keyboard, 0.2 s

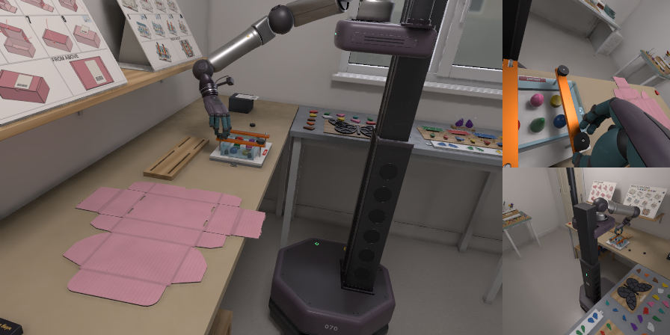R -81 429 1208, 0 100 -1, 57 -1 -82, 35, tips 15 22 124, 24 71 126, 6 71 125, -10 40 66, -22 39 59. Base. Camera 1294, 3 42 91, 100 -7 0

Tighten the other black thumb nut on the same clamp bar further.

-
